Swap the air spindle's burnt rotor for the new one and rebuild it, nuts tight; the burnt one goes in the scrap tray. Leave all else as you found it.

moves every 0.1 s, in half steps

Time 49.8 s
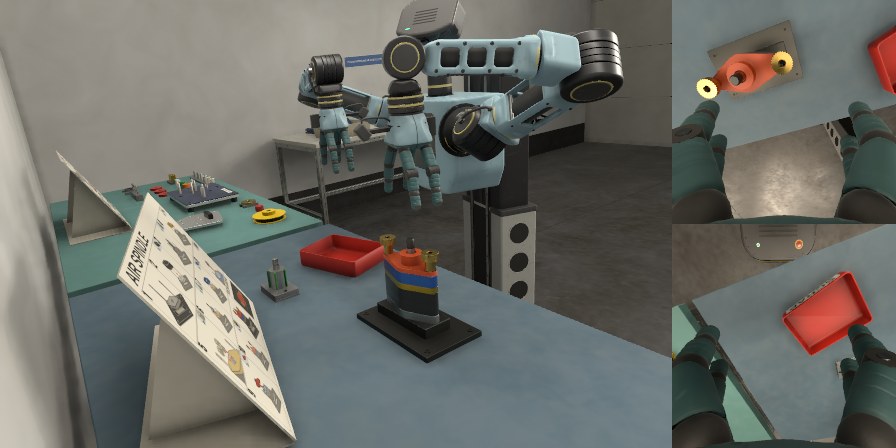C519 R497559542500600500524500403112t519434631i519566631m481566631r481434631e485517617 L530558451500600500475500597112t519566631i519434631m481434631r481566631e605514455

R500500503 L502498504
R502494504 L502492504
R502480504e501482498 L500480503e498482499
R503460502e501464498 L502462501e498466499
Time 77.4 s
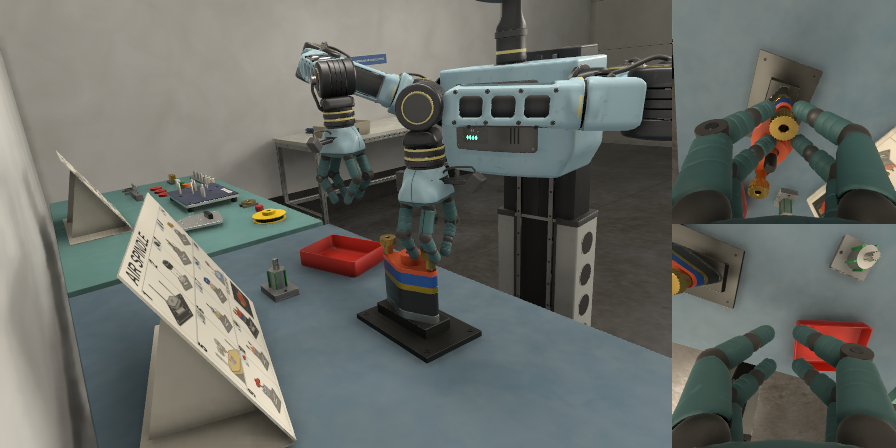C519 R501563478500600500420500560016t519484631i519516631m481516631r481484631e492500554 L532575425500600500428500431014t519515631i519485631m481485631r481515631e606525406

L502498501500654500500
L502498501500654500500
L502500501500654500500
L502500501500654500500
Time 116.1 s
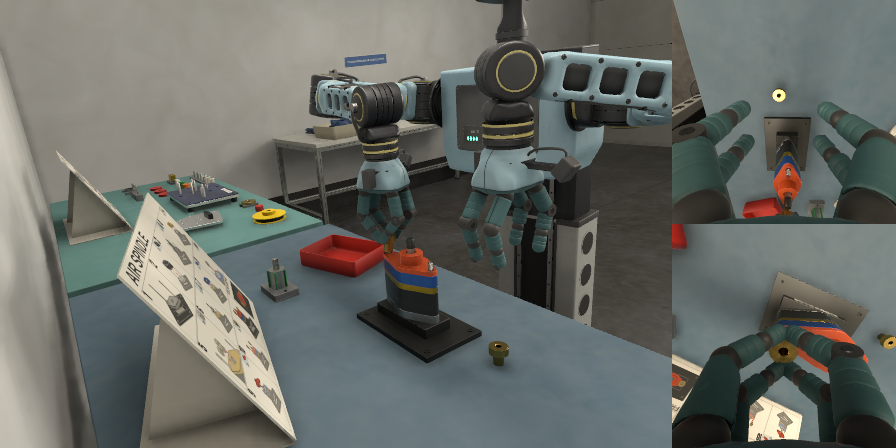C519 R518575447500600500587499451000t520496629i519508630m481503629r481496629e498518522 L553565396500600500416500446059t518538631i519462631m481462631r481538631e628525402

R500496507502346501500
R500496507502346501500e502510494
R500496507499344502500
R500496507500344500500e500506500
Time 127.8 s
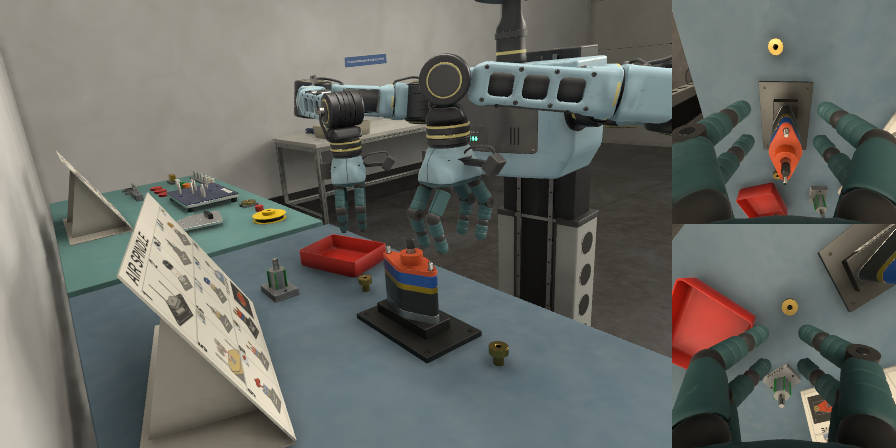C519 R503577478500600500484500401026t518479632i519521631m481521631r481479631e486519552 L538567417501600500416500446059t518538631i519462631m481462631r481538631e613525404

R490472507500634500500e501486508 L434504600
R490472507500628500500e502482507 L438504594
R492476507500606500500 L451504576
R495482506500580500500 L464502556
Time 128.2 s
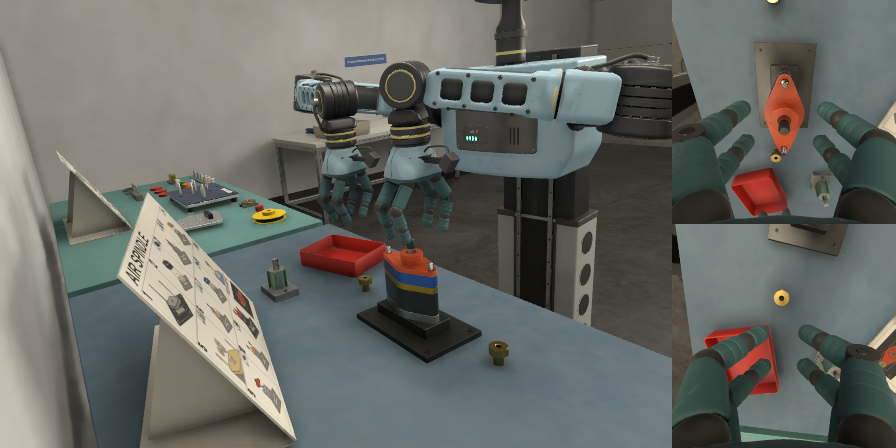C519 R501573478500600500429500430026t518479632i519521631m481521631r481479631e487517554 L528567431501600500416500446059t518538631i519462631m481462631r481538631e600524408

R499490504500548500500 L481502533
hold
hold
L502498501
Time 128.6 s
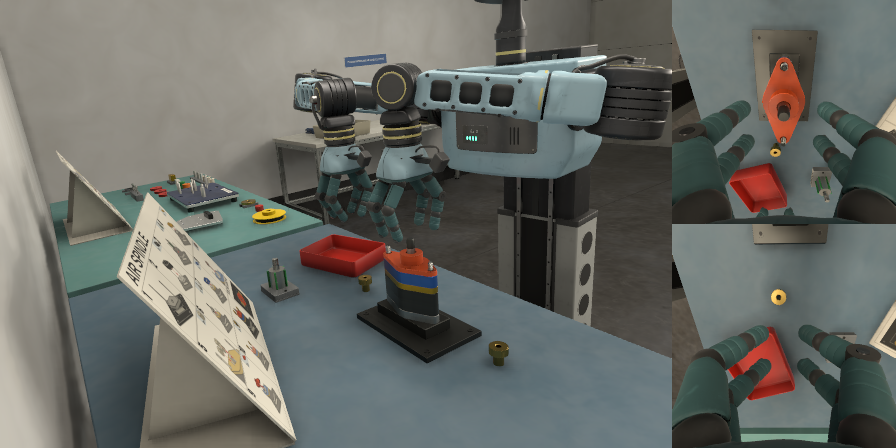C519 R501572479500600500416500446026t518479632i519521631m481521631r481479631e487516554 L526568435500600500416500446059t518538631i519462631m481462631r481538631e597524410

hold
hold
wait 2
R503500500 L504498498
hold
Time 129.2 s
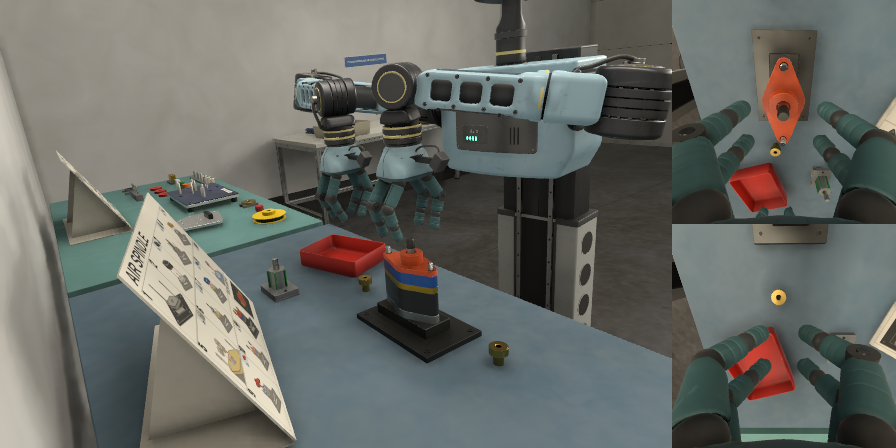C519 R501572479500600500416500446026t518479632i519521631m481521631r481479631e487516554 L526568435500600500416500446059t518538631i519462631m481462631r481538631e597524410

hold
R503498500
hold
L503500502
hold
L502508501
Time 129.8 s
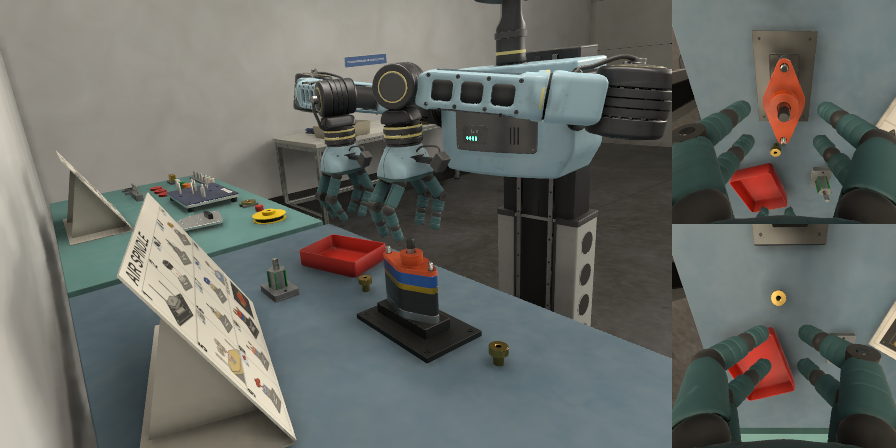C519 R501572479500600500416500446026t518479632i519521631m481521631r481479631e487516554 L526568434500600500416500446059t518538631i519462631m481462631r481538631e597524410

L502520501
L502538501
L502558501
L502570501
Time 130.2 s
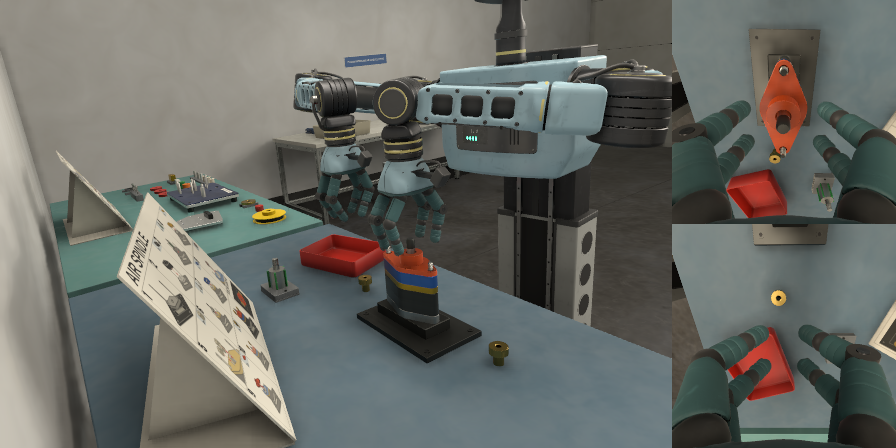C519 R501572479500600500416500446026t518479632i519521631m481521631r481479631e487516554 L526573434500600500416500446059t518538631i519462631m481462631r481538631e597527410

L502574501
L502570501
L503560502
L503548502
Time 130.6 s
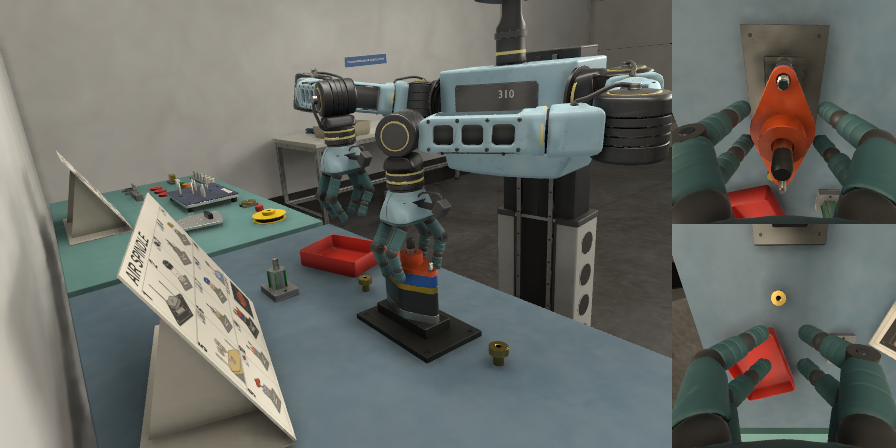C519 R501572479500600500416500446026t518479632i519521631m481521631r481479631e487516554 L526586434501600500416500446059t518538631i519462631m481462631r481538631e598532409

L503536502
L502526501
hold
hold
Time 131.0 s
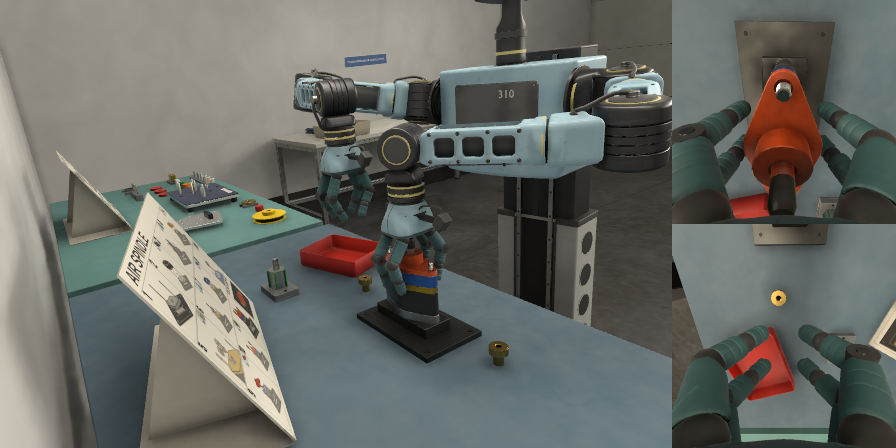C519 R501572479500600500416500446026t518479632i519521631m481521631r481479631e487516554 L526590435500600500416500446059t518538631i519462631m481462631r481538631e598534409

hold
Lt500488500i500512500m500512500r500488500
hold
Lt500488500i500512500m500512500r500488500
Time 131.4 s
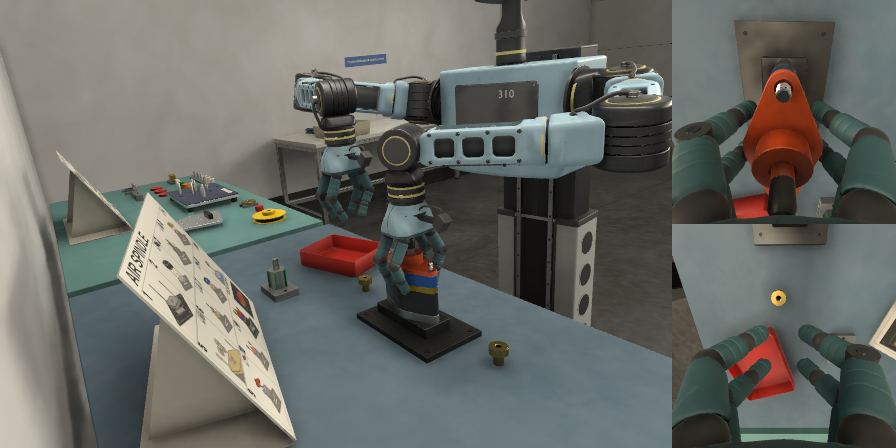C519 R501572479500600500416500446026t518479632i519521631m481521631r481479631e487516554 L526591435500600500416500446046t518530631i519469632m481469632r481530631e598534409

Lt500496499i500507498m500507499r500494499
Lt500486496i500523493m500523493r500479494
Lt500476492i500537485m500537485r500465486
Lt500474490i500540482m500540482r500462483
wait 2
L503488502
L503476502
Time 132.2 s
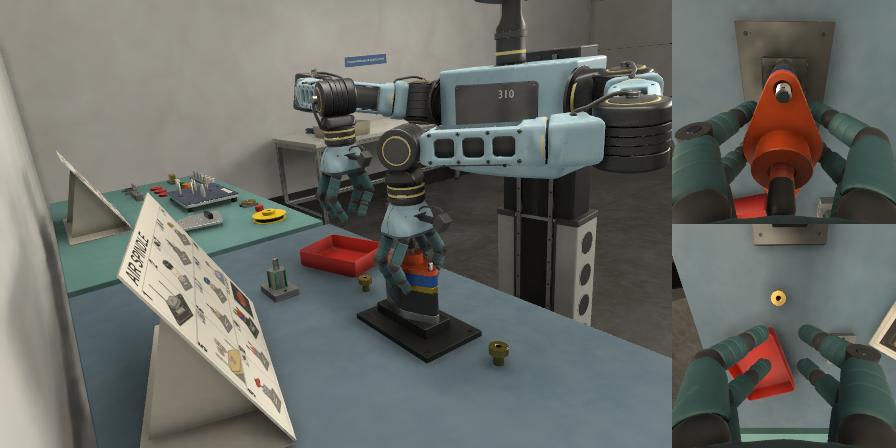C519 R501572478500600500416500446026t518479632i519521631m481521631r481479631e487516554 L526591434500600500416500446042t519528630i519470631m481470631r481528631e598535409

L502462501
L502450501
L502434501
L503426502
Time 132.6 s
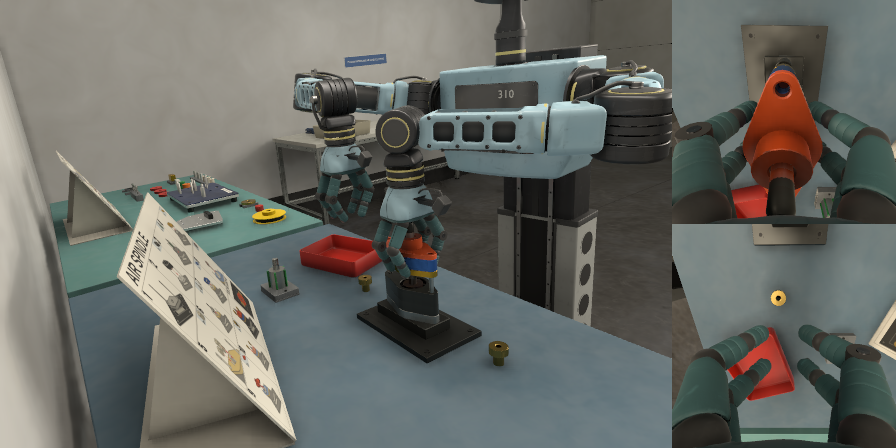C519 R501572478500600500416500446026t518479632i519521631m481521631r481479631e487516554 L526582434500600500416500446042t519528630i519470631m481470631r481528631e598532409

L505424496
R503500500 L511428488
R510500490 L528448459
R519500474 L548470428
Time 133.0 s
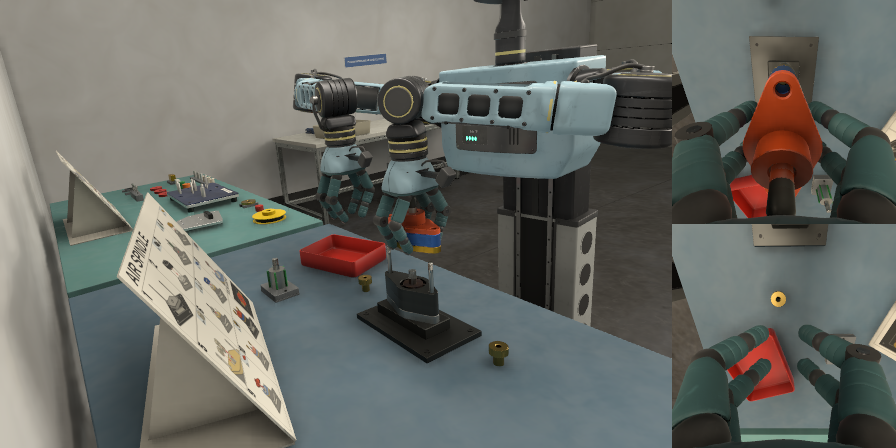C519 R501572478500600500416501446026t518479632i519521631m481521631r481479631e487516553 L528572431500600500416500446042t519528630i519470631m481470631r481528631e600527408

R532500449 L565486401e577494470
R545500426 L575492389e586494471
R555502409499500502500 L578494384
R560502402 L578496384
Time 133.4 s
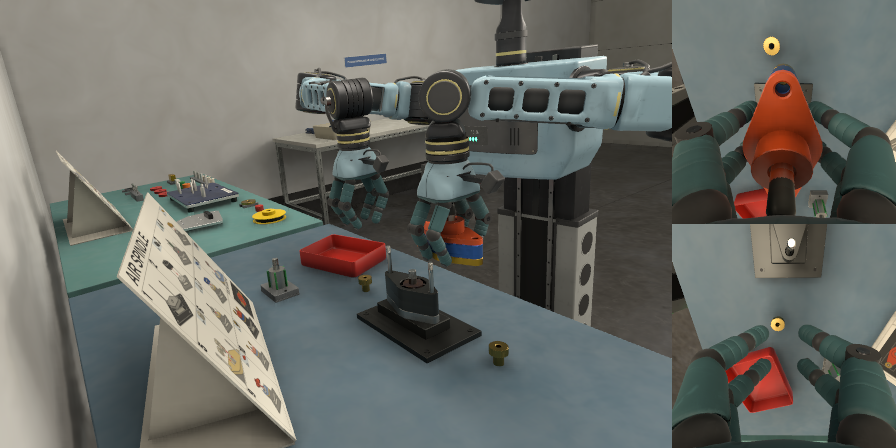C519 R508572465500600501416501446026t518479632i519521631m481521631r481479631e489516542 L540572412500600500416500446042t519528630i519470631m481470631r481528631e614526403

R562502399e545498392 L577496385
R562502399 L576496387
R560502402 L575494389
R556502407 L571494393
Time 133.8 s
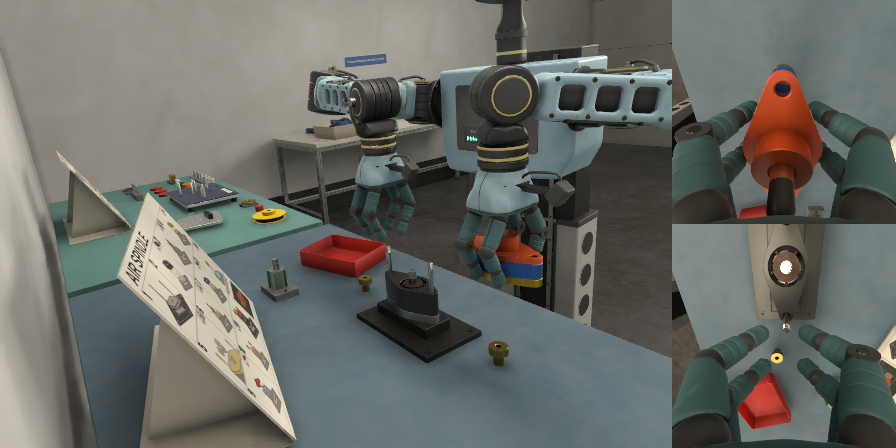C519 R518573448500600501416501446026t518479632i519521631m481521631r481479631e498516524 L553572392500600500416500446042t519528630i519470631m481470631r481528631e627527402

R545502426 L558494414
R534500448 L543494438
R517500473 L525494466
R509498492
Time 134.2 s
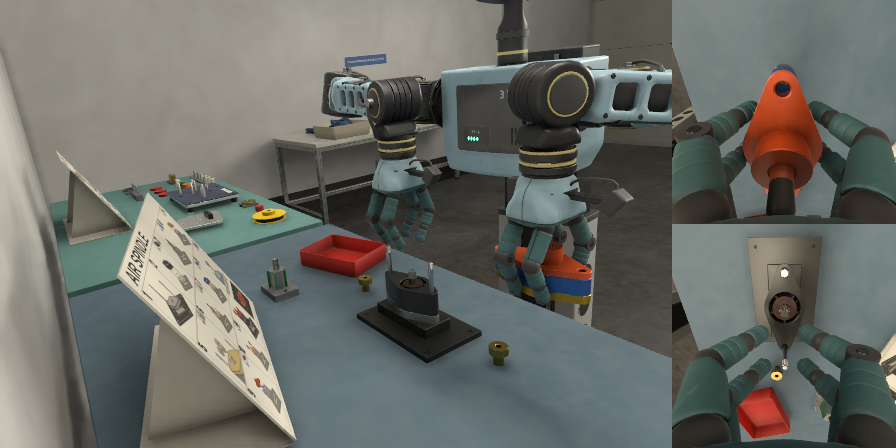C519 R523573439500600501416501446026t518479632i519521631m481521631r481479631e505517514 L559572382500600501416500446042t519528630i519470631m481470631r481528631e633527402

hold
hold
hold
hold
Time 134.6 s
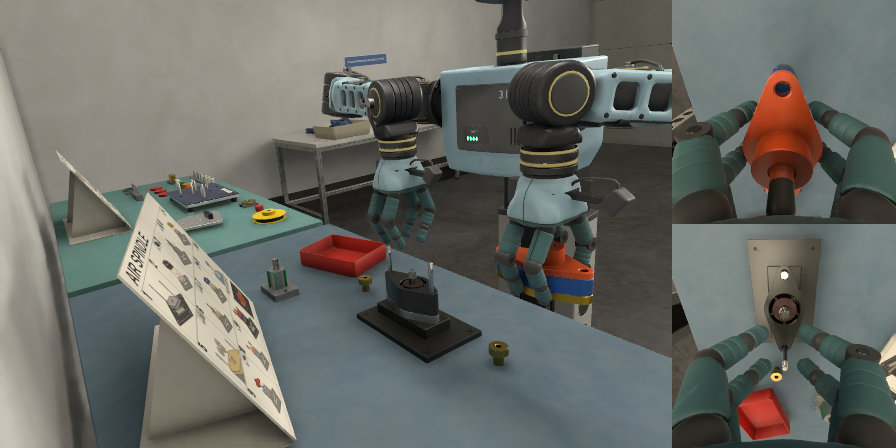C519 R524573439500600500416500446026t518479632i519521631m481521631r481479631e506517513 L560572381500600500416500446042t519528630i519470631m481470631r481528631e633527402

hold
R499498504 L501494506
hold
hold
R501498506
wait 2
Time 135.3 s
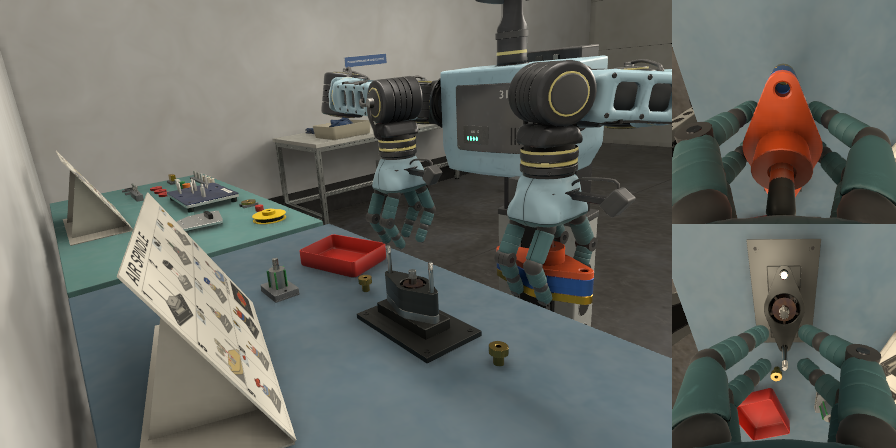C519 R524573439500600500416500446026t518479632i519521631m481521631r481479631e505517514 L560572381500600500416500446042t519528630i519470631m481470631r481528631e633527402

R501510506t500502500i500498500m500499500r500501500
R501524506t500505498i500493498m500494498r500507498
R502544504t500502500i500499500m500499500r500501500
R500554503m500499500e501522496
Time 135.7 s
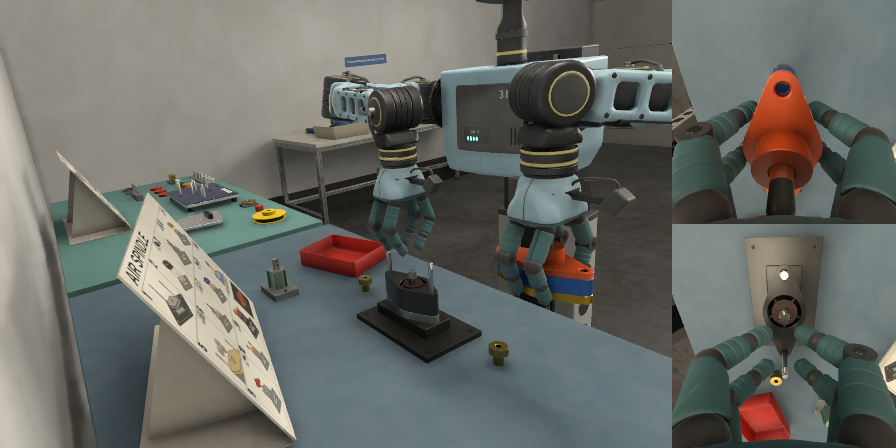C519 R524577439500600500416500446019t518482631i519517630m481518630r481483630e505519513 L560572381500600500416500446042t519528630i519470631m481470631r481528631e633527402

R502554504m500501501r500498501e502520494
R500546503i500501500
R501536506
R501530506
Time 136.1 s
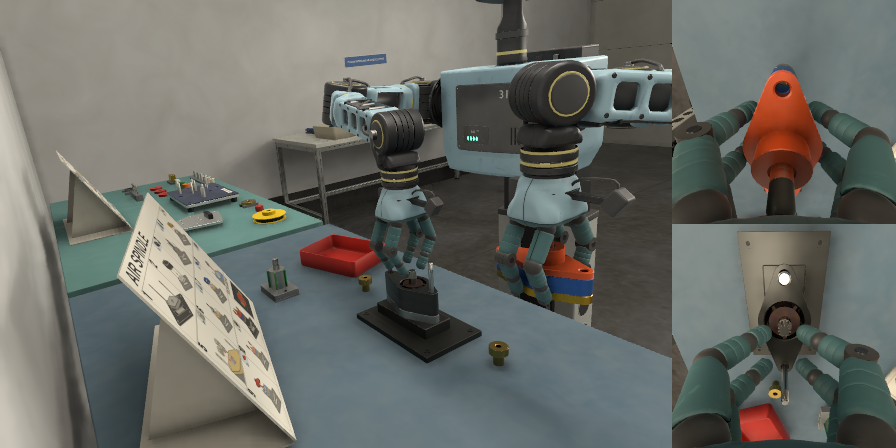C519 R524586439500600500416500446022t518481632i519519631m481519631r481481631e505522513 L560572381500600500416500446042t519528630i519470631m481470631r481528631e633527402

R501520506 Lt499476492i501539483m501539482r501463483
hold
hold
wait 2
R500498503
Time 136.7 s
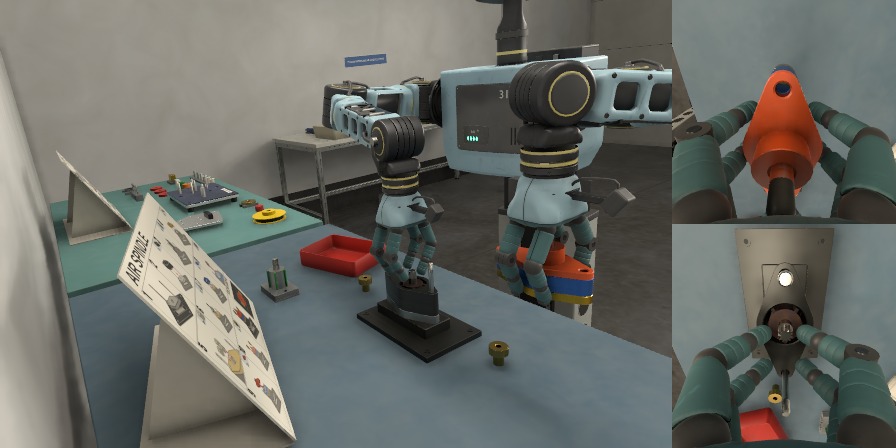C519 R524588439500600500416500446022t518481632i519519631m481519631r481481631e505523513 L560572381500600500416500446042t519528630i519470631m481470631r481528631e633527402

R499498502t500506500i500495500m500495500r500506500
hold
Rt500506500m500495500r500506500
R499498504t500506500i500495500m500495500r500506500
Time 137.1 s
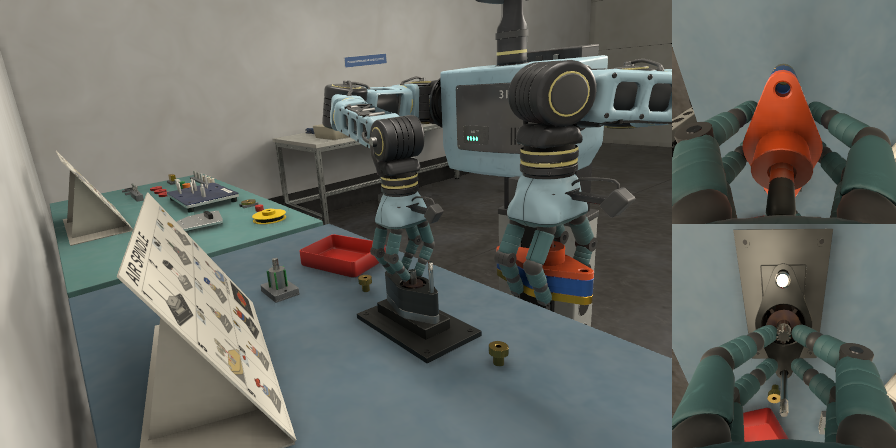C519 R524588438500600500416500446012t518487632i519515631m481515631r481486631e505524513 L560572381500600500416500446042t519528630i519470631m481470631r481528631e633527402

Rt500506500i500496500m500495500r500506500 Li501539483m501540482r501463483
Rt500501499i500495500m500495500r500506500 Li501539483m501540482r501463483
Ri500501500m500495500r500506500 Li501539483m501540482r501463483
Rm500495500r500505500 Li501539482m501540481r501463483
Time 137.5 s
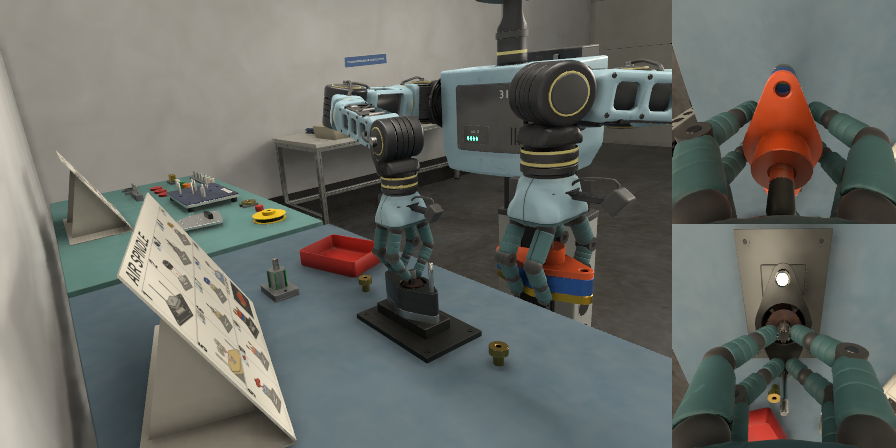C519 R523588438500600500416500446009t518488631i519513631m481509631r481493631e505524513 L560572381500600500416500446042t519528630i519470631m481470631r481528631e633527402

Ri500501500m500495500 Li501539482m501540481r501463483
Rt500508497i500489496m500491496r500509495 Li501539483m501540482r501463483
Rt500514494i500479491m500483490r500518489 Li501539483m501540482r501463483
Rt500518491i500473486m500477485r500524484 Li501539483m501540482r501463483
Li501539482m501540481r501463483
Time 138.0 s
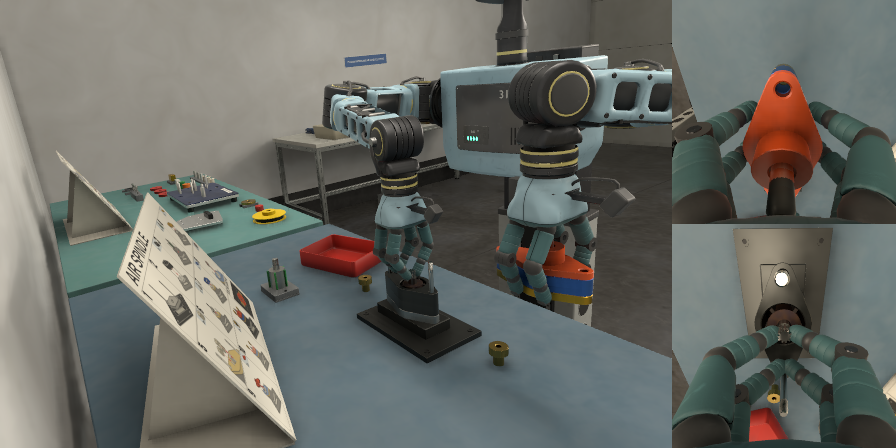C519 R523588438500600500416500446005t518490630i519511631m481506630r481496630e505524513 L560572381500600500416500446042t519528630i519470631m481470631r481528631e633527402

Li501539482m501540481r501463483
Li501539483m501540482r501463483
Rt500511495i500482491m500485491r500516491 Li501539483m501540482r501463483
Rt500507497i500488495m500491495r500510495 Li501539482m501540481r501463483
Li501539482m501540481r501463483
Li501539482m501540481r501463483
R502488504 Li501539482m501540481r501463483
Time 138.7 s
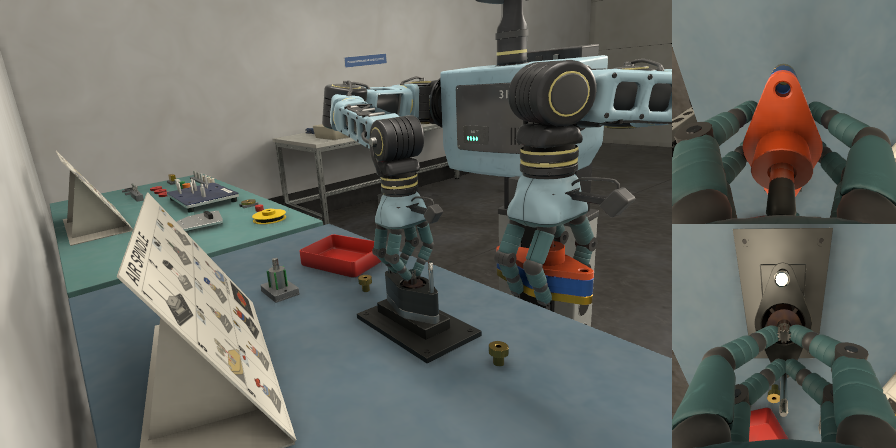C519 R523588438500600500416500446006t518489631i519511631m481507630r481496630e505524513 L560572381500600500416500446042t519528630i519470631m481470631r481528631e633527402

R502472504 Li501539482m501540481r501463483
R502444504 Li501539482m501540481r501463483
R499414504 Li501539482m501540481r501463483
R500386510t500510497i500485494m500487494r500512494 Li501539482m501540481r501463483
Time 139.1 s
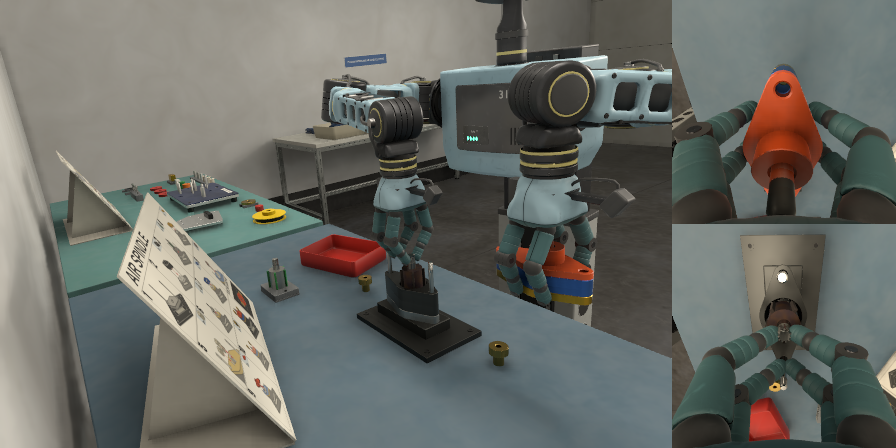C519 R523578438500600500416500446006t518490631i519512631m481507630r481496630e505521513 L560572381500600500416500446042t519528630i519470631m481470631r481528631e633527402

R497374518t500511495i500483492m500485492r500515492e504442511 Li501539482m501540481r501463483
R493382540t500513494i500480490m500482490r500517490e491444528 Li501539482m501540481r501463483
R484406573t500514493i500478488m500480489r500519488e468452556 Li501539483m501540481r501463483
R474438603t501515493i500475487m500478488r500521487e448468584 Li501539483m501540481r501463483
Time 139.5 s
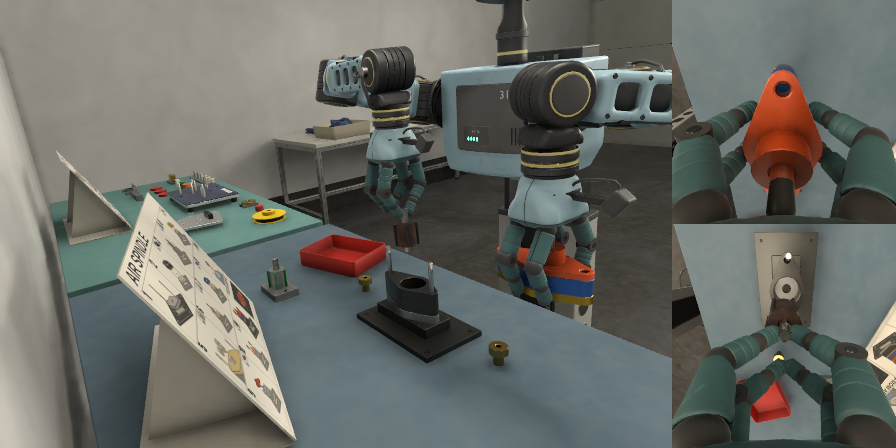C519 R522560445500600500416499446005t518490631i519511631m481507630r481496630e503511518 L560572381500600500416500446042t519528630i519470631m481470631r481528631e633527402

R469466623500500500500t501516492i500474486m500477487r500522486 Li501539483m501540481r501463483
R467484632 Li501539482m501540481r501463483
R468494635502500501500t500516492 Li501539483m501540481r501463483
R468496635502500501500 Li501539483m501540481r501463483
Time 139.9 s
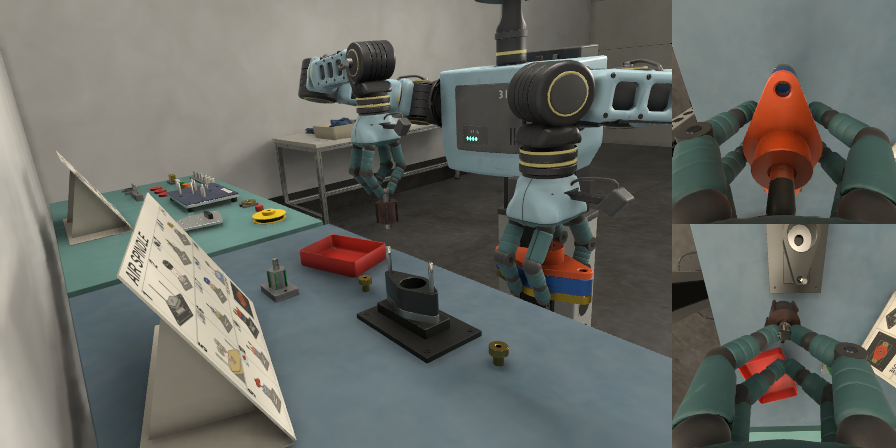C519 R516558466499600498416498446005t519490631i519511631m481506630r481496630e493509537 L560572382500600500416500446042t519528630i519470631m481470631r481528631e633527402

R468498635e466508624 Li501539483m501540481r501463483
R468498635e475512628 Li501539483m501540481r501463483
R469500636e486514631 Li501539483m501540481r501463483
R469504636e496520634 Li501539483m501540482r501463483
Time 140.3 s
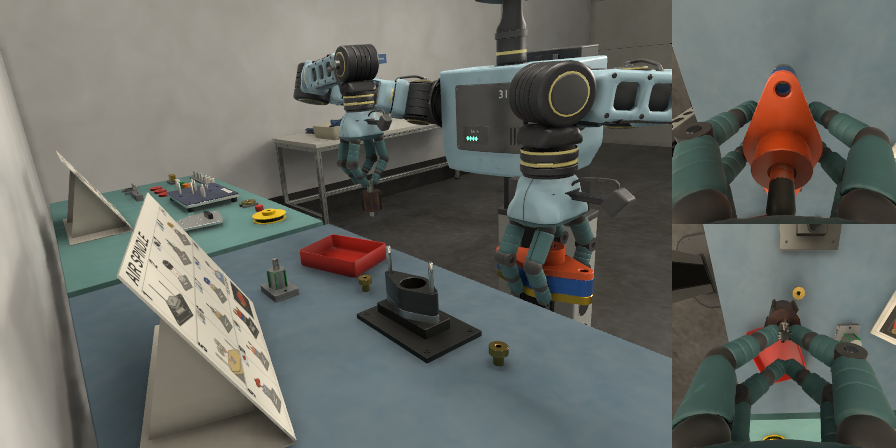C519 R511558485498600498416498446005t519490631i519511631m481506630r481496630e488511559 L560572381500600500416500446042t519528630i519470631m481470631r481528631e633527402

R468510635502500501500 Li501539482m501540481r501463483
R470528629 Li501539482m501540481r501463483
R471548620 Li501539483m501540481r501463483
R478572601 Li501539483m501540481r501463483
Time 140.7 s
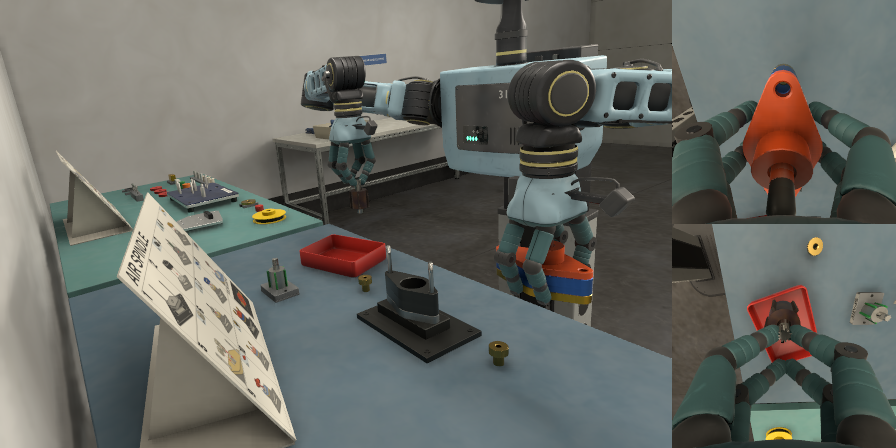C519 R505562506497600498416497446005t519490631i519511631m481506630r481496630e489517581 L560572382500600500416500446042t519528630i519470631m481470631r481528631e633527402

R483592577 Li501539483m501540481r501463483
R490594550 Li502539483m501540481r502463483
R497580528500500500500 Li502539483m501540481r502463483
R502554514 Li502539483m501540481r502463483
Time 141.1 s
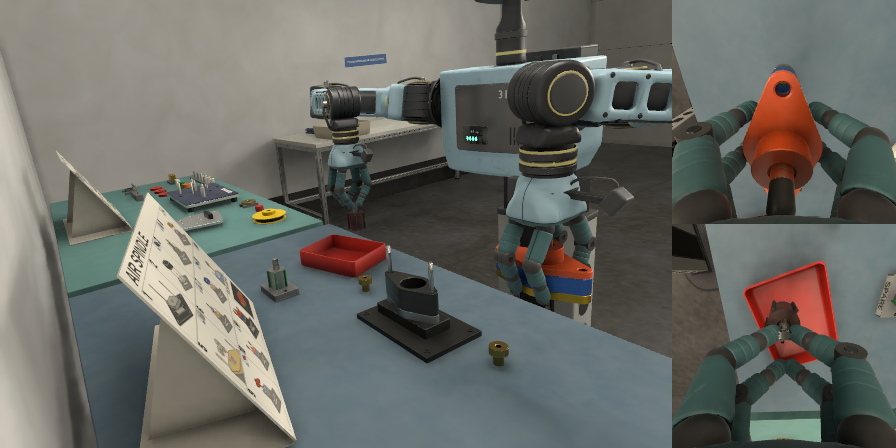C519 R503578516498600499416497446005t519490631i519511631m481506630r481496630e493525593 L559572382500600500416500446042t519528630i519470631m481470631r481528631e633527402

R502528507 Li502539483m502540481r502463483
Li502539483m502540481r502463483
L502494504i502539483m502540481r502463483
Li502539483m502540481r502463483
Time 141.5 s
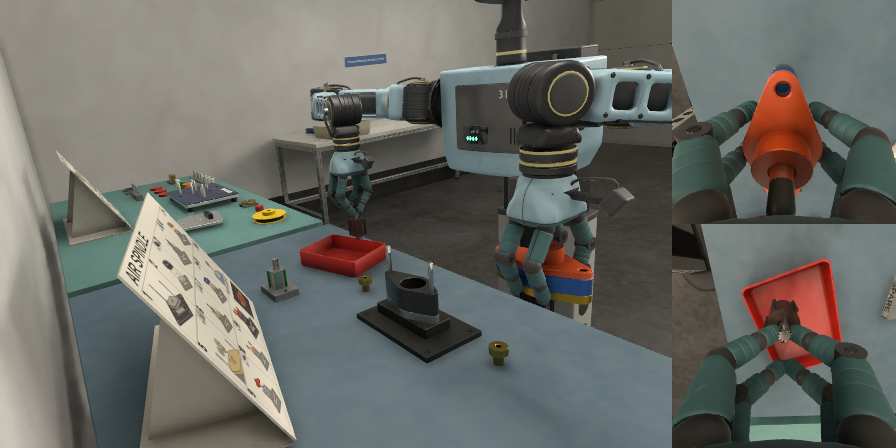C519 R503581517498600499416497446005t519490631i519511631m481506630r481496630e493526593 L560572382500600500416500446042t519528630i519470631m481470631r481528631e633527402

Li502539483m502540481r502463483
R502500504 Li502539483m502540481r502463483
R503512502 Li502539483m502540481r502463483
R503528502 Li502539483m502540481r502463483
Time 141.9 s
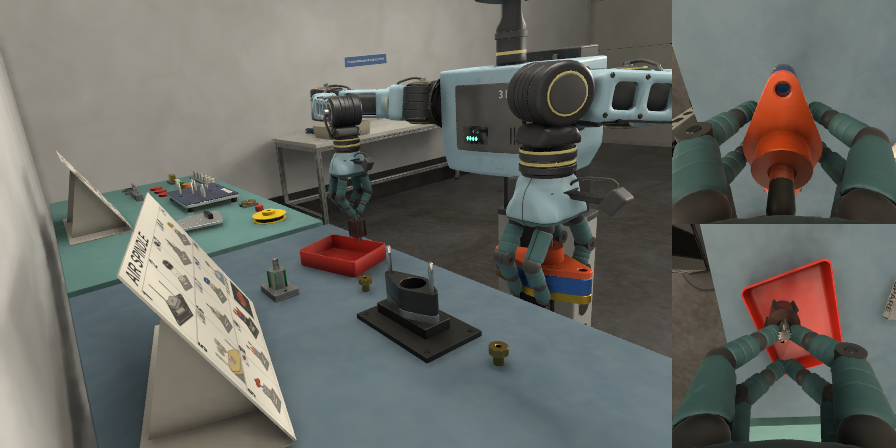C519 R503581517498600499416497446005t519490631i519511631m481506630r481496630e493526593 L559572382500600500416500446042t519528630i519470631m481470631r481528631e633527402

R503546502i501474485 Lt500477493i502539483m502540481r502463483
R502556504500500500500i501474485 Li502539483m502540481r502463483
R502550504i501474485 Li502539483m502540481r502463483
R502540504i501474485 Li502539483m502539482r502463483
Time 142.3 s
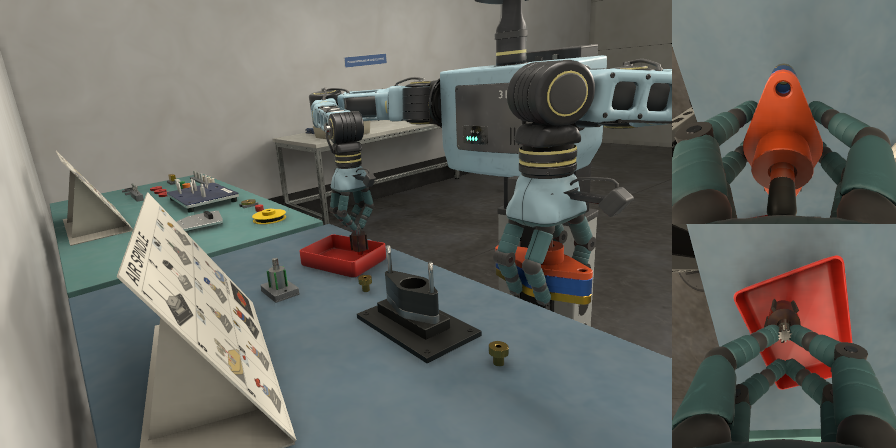C519 R503591517498600499416498446005t519490631i519511631m481506630r481496630e493528593 L559572382500600500416500446042t519528630i519470631m481470631r481529631e633527402

R503528502i501474485e500502493 Li502539483m502539482r502463483
R503524502t500512495i501480490m500483491r500517491e499500492 Li502539483m502539482r502463483
Rt500504498i500493497m500494497r500506497 Li502539483m502539482r502463483
Rt500499500i500501500m500501500r500499500 Li502539483m502539482r502463483
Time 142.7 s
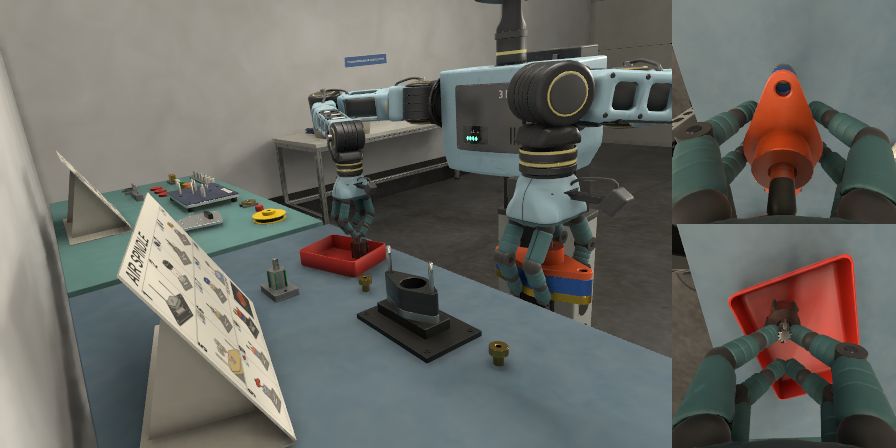C519 R503595516498600499416497446006t519489631i519512631m481507630r481495630e493529592 L560572382500600500416500446042t519528630i519470631m481470631r481529631e633527402

R500500503t500497500i500503500m500503500r500497500 Li502539483m502539482r502463483
Rt500495500i500505500m500505500r500495500 Li502539483m502539482r502463483
Rt500489500i500511500m500511500r500486500 Li502539483m502539482r502463483
Ri500507500m500511501 Li502539483m502539482r502463483
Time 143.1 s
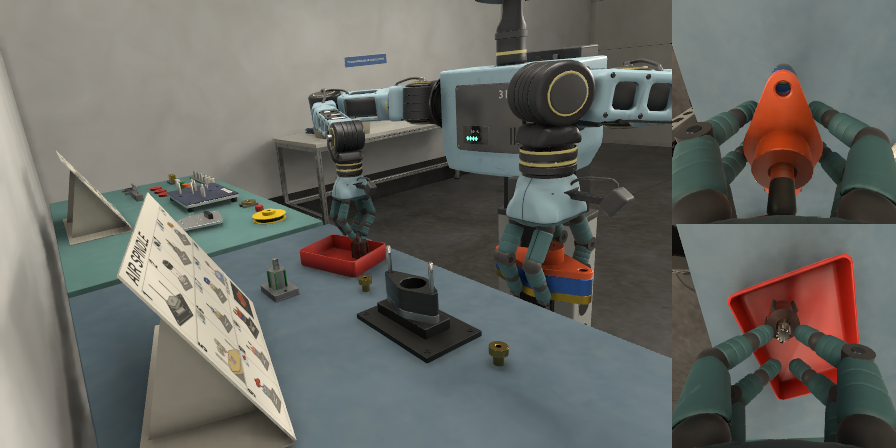C519 R503595517498600499416497446022t519481631i519519631m481515631r481487631e493529592 L560572382500600500416500446042t519528630i519470631m481470631r481529631e633527402

Rt500495500r500490500 Li502539483m502539482r502463483
Li502539483m502539481r502463483
Rt500501500m500502500 Li502539483m502539481r502463483
R502496504 Li502539483m502539482r502463483
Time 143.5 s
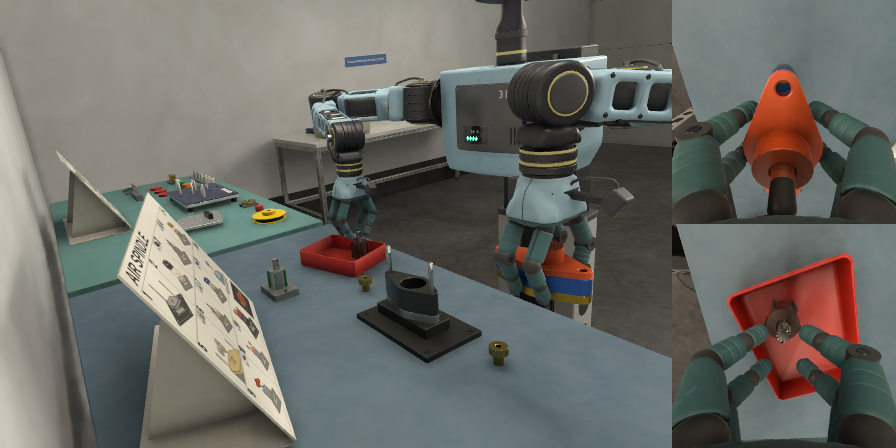C519 R503595517498600499416497446027t519478631i519521631m481520631r481480631e493529592 L560572382500600500416500446042t519528630i519470631m481470631r481529631e633527402

R502482504r500499501 Li502539483m502539482r502463483
R500462503 Li502539483m502539482r502463483
R498432499 Li502539483m502539482r502463483
R490408493 Li502539483m502539482r502463483
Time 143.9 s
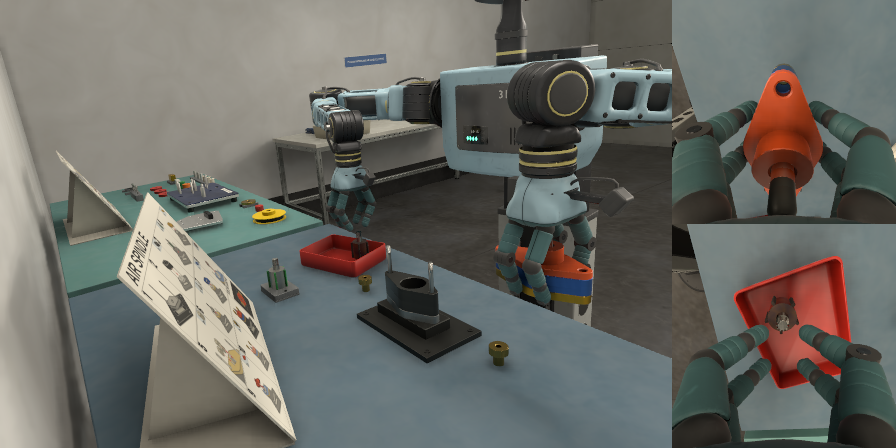C519 R503588516498600499416497446026t519479631i519521631m481521631r481479631e493528593 L560572382500600500416500446042t519528630i519470631m481470631r481529631e633527402

R468400479 Li502539483m502539482r502463483
R443408463 Li502539483m502539482r502463483
R419436445501500498500 Li502539483m502539482r502463483
R401462435e473478428 Li502539483m502539482r502463483
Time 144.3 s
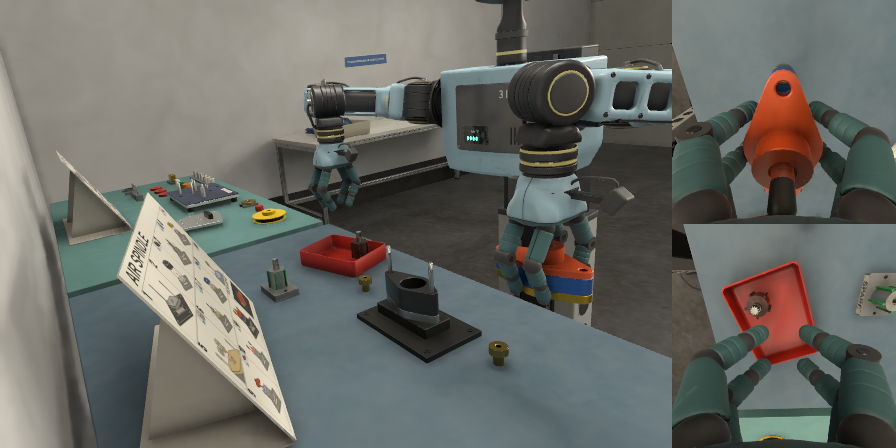C519 R493574510498600499416498446026t519479631i519521631m481521631r481479632e491524588 L560572382500600500416500446042t519528630i519470631m481470631r481529631e633527402

R393484429501500498500e474484421 Li502539483m502539482r502463483
R389494428e477484416 Li502539483m502539482r502463483
R389500428500500500500 Li502539483m502539481r502463483
R389504428 Li502539483m502539481r502463483
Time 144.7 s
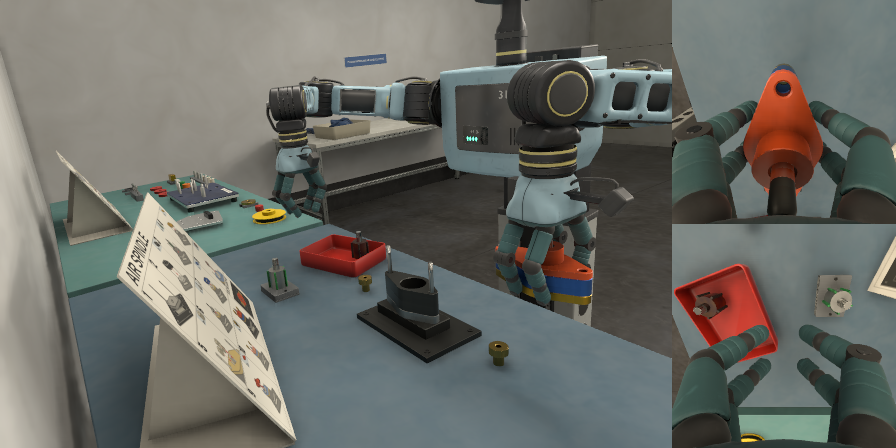C519 R474573497501600500416501446026t519479631i519521631m481521631r481479632e487521575 L559572382500600500416500446042t519528630i519470631m481470631r481529631e633528402

R395518430499500502500 Li502539483m502539481r502463483
R405532437 Li502539483m502539482r502463483
R430542456 Li502539483m502539482r502463483
R459544475 Li502539483m502539481r502463483
